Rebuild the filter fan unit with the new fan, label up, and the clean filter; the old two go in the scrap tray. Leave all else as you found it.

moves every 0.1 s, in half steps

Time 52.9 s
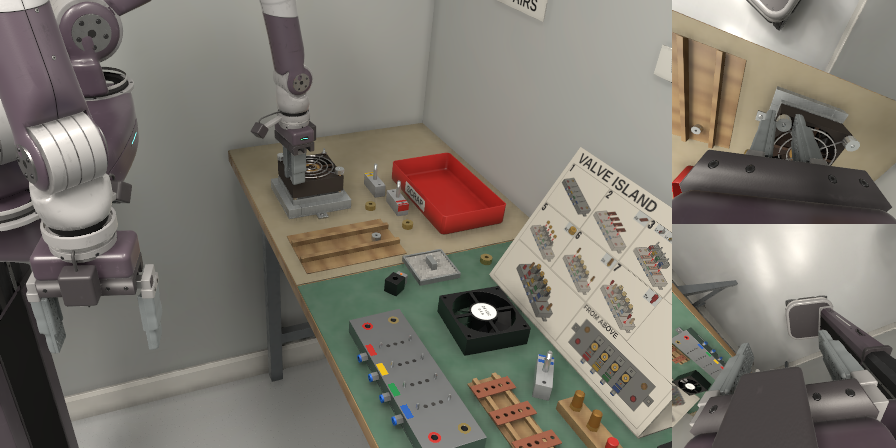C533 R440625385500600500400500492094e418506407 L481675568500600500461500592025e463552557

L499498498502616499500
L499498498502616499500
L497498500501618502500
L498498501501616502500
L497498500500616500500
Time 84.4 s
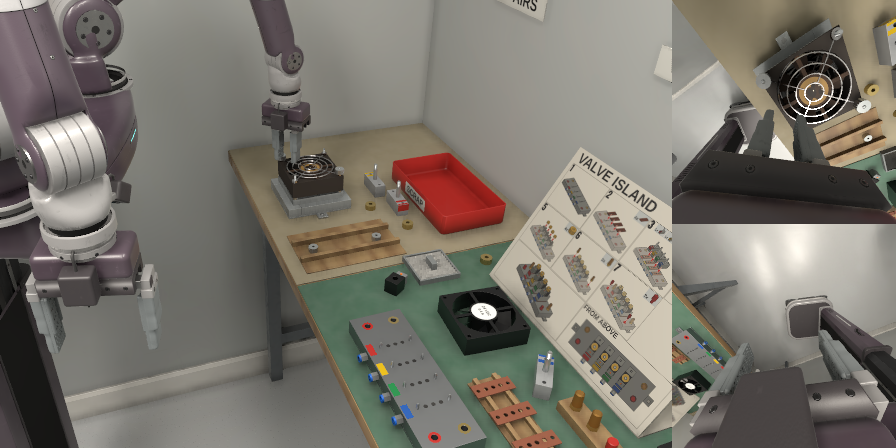C533 R440625385500600500400500492094e417506407 L476669582501600499592499461029e454548562

L465514598501534502500
L477528559503520500500
L493534520
L498520501
hold
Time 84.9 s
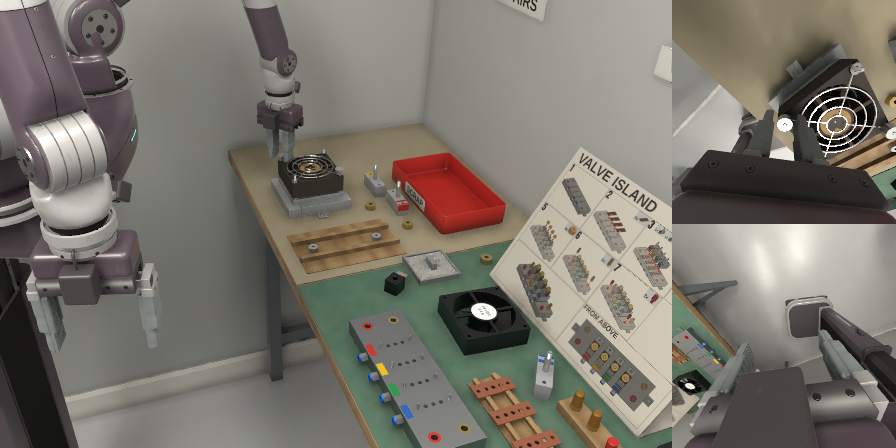C533 R440625386500600500400500492094e417506407 L472675593500600500586500450029e451555570

hold
hold
L497500500
L497500500500500500470
hold
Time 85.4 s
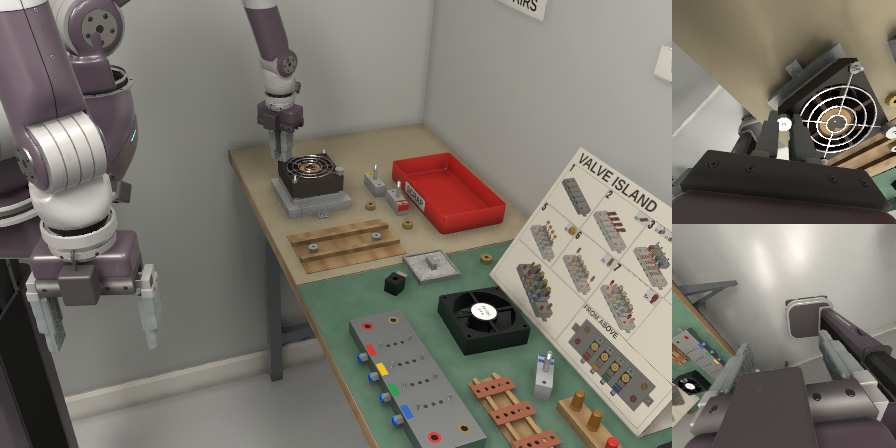C533 R440625385500600500400500492094e417506407 L473675593500600500586500450018e451556570

hold
hold
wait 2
L497498500500450500500
L497498500500402500500
L497498500500384500500
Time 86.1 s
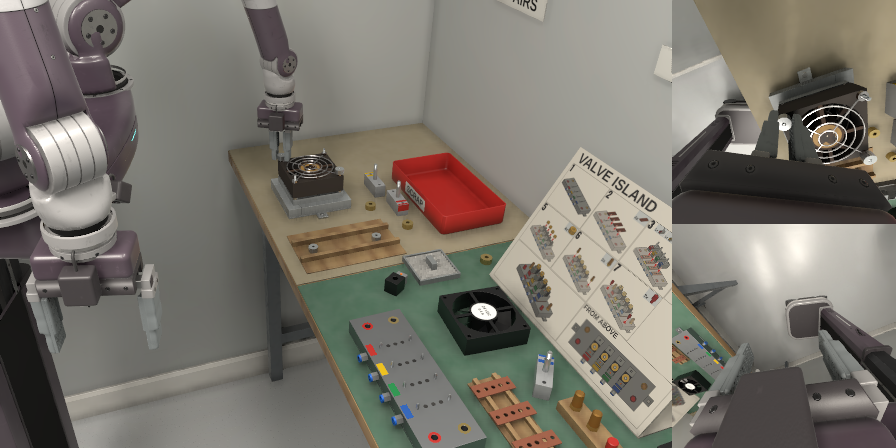C533 R440625385500600500400500492094e417506407 L473675593500600500600500495018e451556570

L496498501499382498500
L496498501499382498500
L496498501500382500500
L496498501500384500500
L496498501500384500500
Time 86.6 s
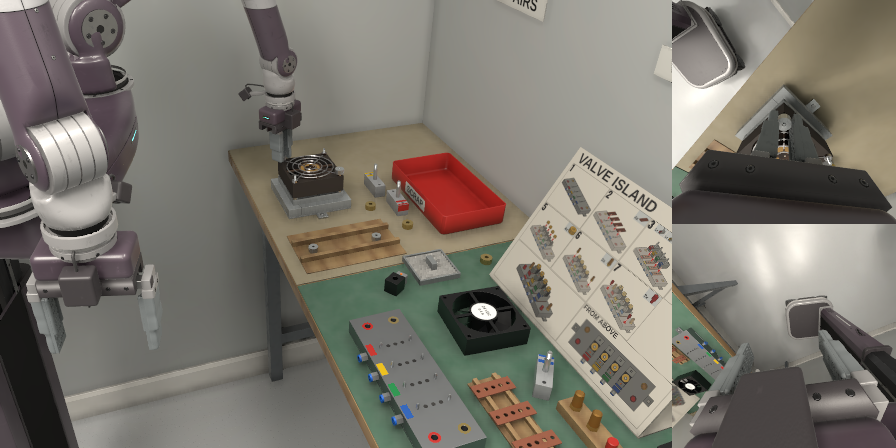C533 R440625385500600500400500492094e417506407 L473675593500600500549500587018e450556570

L496498501500384500500
L496498501500382500500
L496498501500382500500
L496498501499382498500
L496498501499384498500
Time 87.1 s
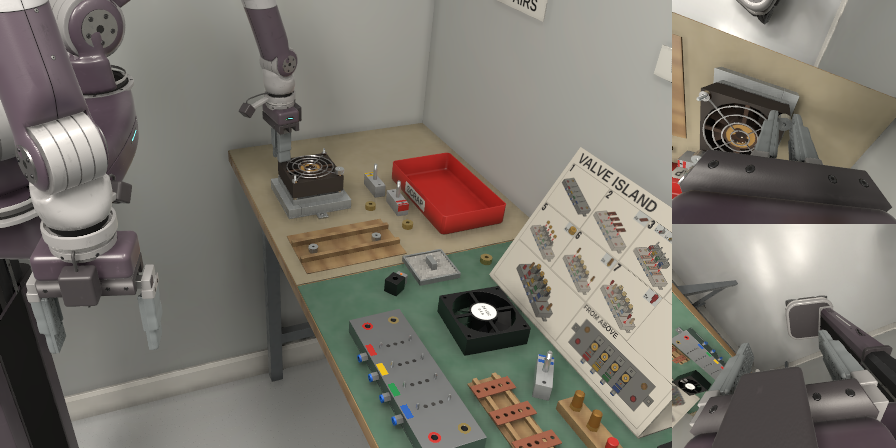C533 R440625385500600500400500492094e417506407 L473675593500600500443500582018e450556570

L496498501500384500500
L497498500500382500500
L497498500499382498500
L497498500499384498500
L497498500499384498500
